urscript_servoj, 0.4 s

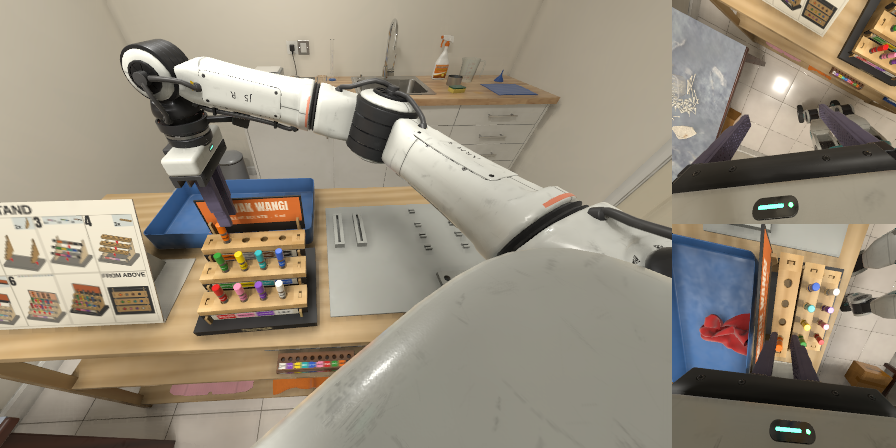R joints 93 14 -79 65 -93 102 -6, 554 -74 233, 1 0 -100, -85 53 0, 25. L joints 115 67 -87 110 -71 111 -133, 380 331 324, 0 0 -100, 0 -100 0, 128. Torso joints 386. Base. Head -37 45. Camera 135 -48 557, 56 -43 -71, -60 -80 0
servoj([1.6200, 0.2360, -1.3710, 1.1415, -1.6194, 1.7738, -0.1030]) # right
rq_move(206) # right
servoj([2.0090, 1.1725, -1.5177, 1.9180, -1.2381, 1.9342, -2.3284]) # left
rq_move(0) # left
set_torso([0.386])
set_base([0.000, 0.000, 0.0000])
set_head([-0.6466, 0.7857])

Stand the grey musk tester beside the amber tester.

servoj([1.5599, 0.5678, -1.3394, 1.6084, -1.5746, 1.7895, 0.0316]) # right
rq_move(200) # right
servoj([2.0090, 1.1720, -1.5177, 1.9184, -1.2385, 1.9345, -2.3276]) # left
set_base([0.000, 0.000, -0.0004])
